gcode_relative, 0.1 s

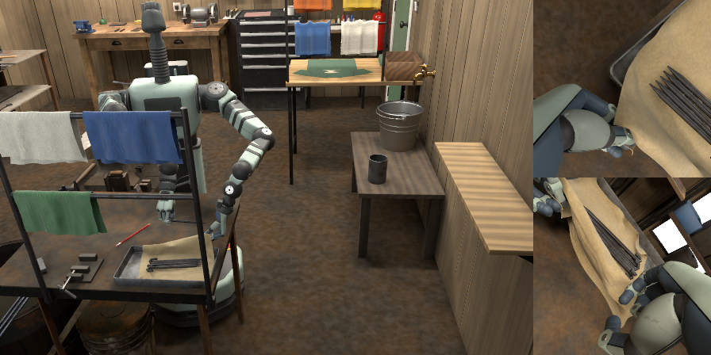R 477 21 792, 2 -1 -100, 98 -17 3, 8, tips 14 25 91, 15 54 91, 5 36 62, -8 34 55. L 566 142 776, 14 -90 -41, -22 -43 88, 0, tips 12 -39 105, 19 -44 106, 3 -38 104, -11 -38 102. Base. Camera 1912 309 1724, -88 4 -47, 7 100 -4

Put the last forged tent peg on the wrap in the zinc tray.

T1 G91 G1 X-15.9 Y1.6 Z-5.1 A0.0 B0.2 C-0.6 S8.4
